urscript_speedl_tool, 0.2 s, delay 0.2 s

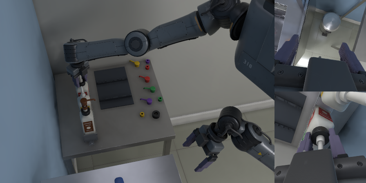R -264 1275 1081, 0 100 0, -66 0 -75, 39. L 202 1119 603, -47 87 -16, -31 0 95, 94. Base. Camera 2243, 0 78 62, 100 0 0

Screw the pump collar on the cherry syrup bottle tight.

speedl(in_tool([0.000, 0.000, 0.000, 0.00, 0.00, 0.00]), a=5) # right
rq_move(117) # right
speedl(in_tool([0.000, 0.000, 0.000, 0.00, 0.00, 0.00]), a=5) # left
rq_move(0) # left
set_base([0.000, 0.000, 0.00])
